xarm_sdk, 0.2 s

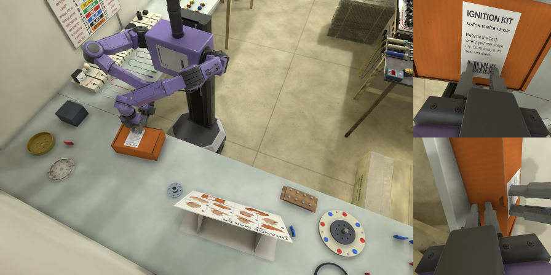R 471 -18 43, 84 21 -50, 48 12 87, 13. L 523 -6 90, 1 0 -100, 24 -97 0, 33. Base. Camera 930 672 1105, -45 -27 -85, -47 88 -3
right.set_servo_cartesian([471.2, -17.7, 43.0, 119.8, -0.1, 104.2])
right.set_gripper_position(119)
left.set_servo_cartesian([523.1, -5.7, 90.1, 179.9, -0.9, 14.1])
left.set_gripper_position(299)
base.move(0.0, 0.0, 0.0)

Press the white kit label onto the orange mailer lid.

right.set_servo_cartesian([474.1, -17.5, 42.0, 120.0, -0.1, 104.2])
left.set_servo_cartesian([520.8, -6.3, 85.3, 179.8, 0.1, 14.3])
